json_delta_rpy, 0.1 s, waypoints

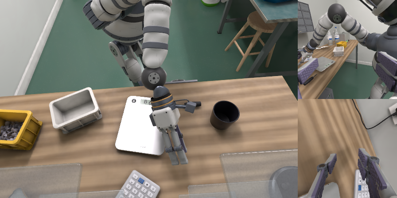R 574 -406 458, 70 -32 -64, 24 -74 63, 50. L 330 71 645, -41 -91 -7, -91 41 -4, 120. Camera 626 -557 978, -40 37 -84, 74 67 -6

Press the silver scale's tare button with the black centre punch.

{"right": {"position": {"x": -6.6, "y": 32.1, "z": -2.0}, "rotation": {"roll": 3.9, "pitch": 7.6, "yaw": -0.2}}, "left": {"position": {"x": -0.1, "y": -0.5, "z": 0.0}, "rotation": {"roll": 0.0, "pitch": 0.0, "yaw": 0.1}}}
